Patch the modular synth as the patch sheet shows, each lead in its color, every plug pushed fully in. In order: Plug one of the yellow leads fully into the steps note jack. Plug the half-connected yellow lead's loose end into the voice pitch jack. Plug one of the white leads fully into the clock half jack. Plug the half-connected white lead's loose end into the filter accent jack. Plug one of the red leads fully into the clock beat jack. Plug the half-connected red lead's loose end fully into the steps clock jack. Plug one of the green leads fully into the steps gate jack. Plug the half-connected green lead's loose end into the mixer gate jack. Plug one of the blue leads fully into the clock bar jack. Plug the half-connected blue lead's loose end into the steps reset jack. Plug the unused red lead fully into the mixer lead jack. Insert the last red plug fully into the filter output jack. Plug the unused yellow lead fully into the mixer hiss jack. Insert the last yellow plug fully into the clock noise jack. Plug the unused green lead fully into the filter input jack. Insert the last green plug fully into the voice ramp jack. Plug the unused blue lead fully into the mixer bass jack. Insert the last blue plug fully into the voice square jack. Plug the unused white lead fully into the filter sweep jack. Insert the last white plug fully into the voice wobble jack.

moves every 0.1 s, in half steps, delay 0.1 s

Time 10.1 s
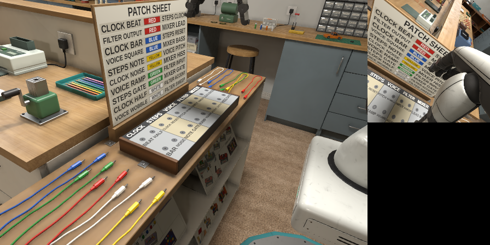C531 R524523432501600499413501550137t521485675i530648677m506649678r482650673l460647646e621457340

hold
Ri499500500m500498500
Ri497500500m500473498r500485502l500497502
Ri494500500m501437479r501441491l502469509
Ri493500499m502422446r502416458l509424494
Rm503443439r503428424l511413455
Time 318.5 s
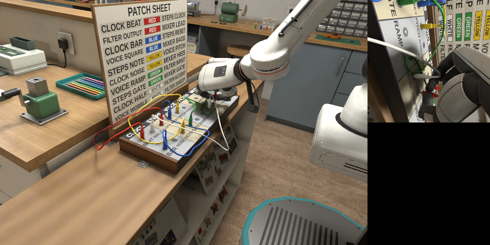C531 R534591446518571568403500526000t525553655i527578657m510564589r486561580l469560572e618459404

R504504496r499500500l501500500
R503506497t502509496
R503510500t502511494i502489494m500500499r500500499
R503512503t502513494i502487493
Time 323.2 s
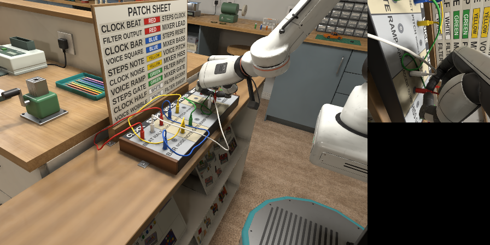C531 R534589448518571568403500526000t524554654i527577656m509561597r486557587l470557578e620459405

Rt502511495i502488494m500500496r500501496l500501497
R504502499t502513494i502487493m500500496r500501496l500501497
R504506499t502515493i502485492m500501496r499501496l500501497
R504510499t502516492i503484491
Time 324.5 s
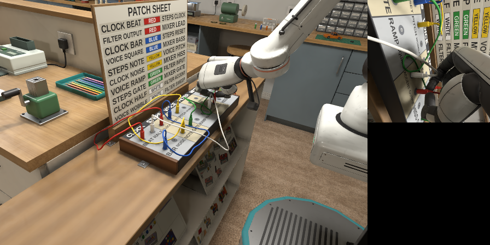C531 R534590447517571568403499526000t522554653i527577656m509564589r486560580l469559572e619459405

R506504500t502492502i498510501m500499509r500497512l501498507
Rt501491502i498511501m500500508
Rl500499503
Rt500498500i499502500m500500503r500500503l500499502
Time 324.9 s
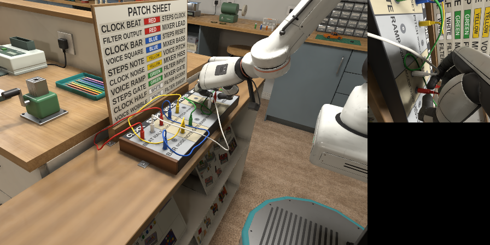C531 R535590447518571568403500526005t525547655i525586656m509562600r486557591l470557580e619459405

Ri500499500m499500503l500500502
Rm499500503l500500502
R500494500m500500503l500500503
R499492499m500501502
R500494500
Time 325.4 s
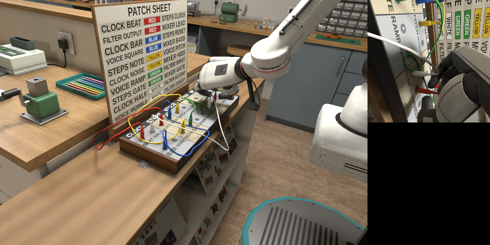C531 R535589447518571568403500526008t525545655i525588657m509561605r486557594l469556583e620459404

Rl501499501
R501498501
hold
Rt500502500i500497500
Rt500505500i501495500
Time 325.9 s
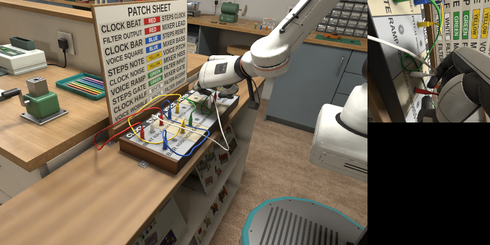C531 R534589447518571568403500526008t525545655i525588657m509562605r486557594l470555585e620459404

hold
Ri501495500
Rt500502500i500495500
Rt500502500i500495500
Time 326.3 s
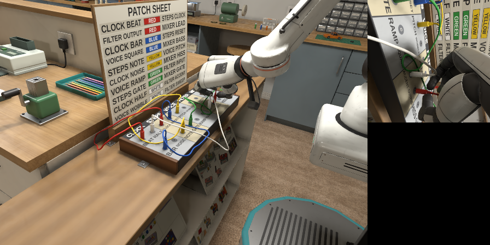C531 R534589447518571568403500526001t525550655i526583657m509562605r486557594l470555585e620459404

Rt500503500i500495500
Rt500504500i501495500
Rt500499500i500499500
Rt501504497i501495496m500500498r500500498l500501498
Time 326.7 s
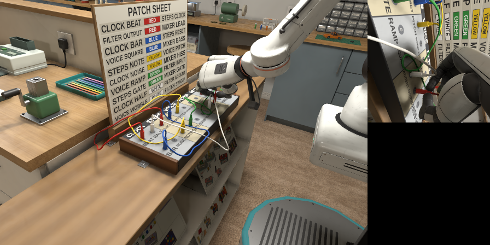C531 R534589447518571568403500526000t524552655i526579658m509562605r486557594l470555585e620459404

Rt502510494i502489493m500499495r500500496l501500496
Rt502516492i503486491r500500496l501501496
Ri503486492m500500495r500500496l501501496
Rt502515493i502486492m500500495r500500496l501501496
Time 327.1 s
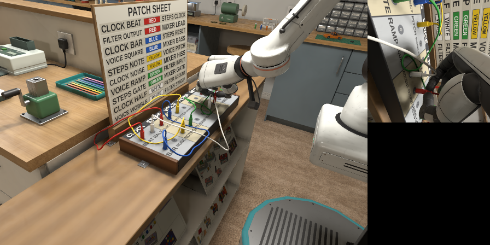C531 R534589447518571568403500526000t525553654i528577656m509561601r486557590l470556581e620459405

Rt502516492i501485491r500500496
Rt502517492i500484491m500500496r500501496l500501497
Rm500500496r499501496l500501497
Ri502484491m500500496r499501496l500501497
